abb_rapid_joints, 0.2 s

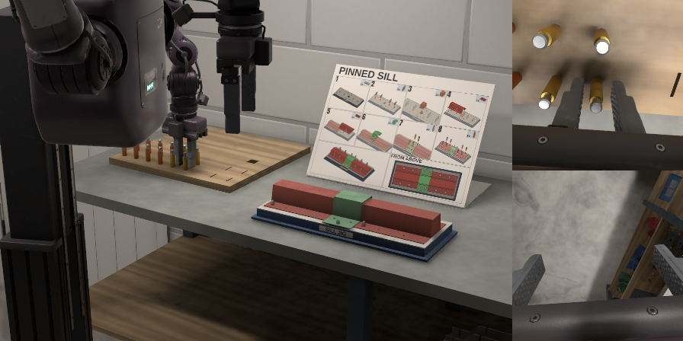R joints 1 137 27 126 -75 52 145, 349 -272 401, 0 0 -100, 0 100 0, 110. L joints 59 136 -118 120 -36 -2 -47, 44 519 40, 0 0 -100, 91 -41 0, 27. Torso joints 809. Base. Camera 593 -1474 746, -17 93 -33, 98 18 -1
T_ROB_R: MoveAbsJ [1.1,137.1,27.2,125.7,-74.9,52.0,144.7], vmax, fine, tool0;
T_ROB_R: g_MoveTo 110.0;
T_ROB_L: MoveAbsJ [59.2,135.7,-118.2,120.0,-36.2,-2.5,-47.1], vmax, fine, tool0;
T_ROB_L: g_MoveTo 27.2;
Set_torso [809.3];
Set_base [0.0,0.0,0.0];

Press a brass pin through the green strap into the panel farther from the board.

T_ROB_L: g_MoveTo 0.2;
Set_base [0.1,-0.1,0.0];
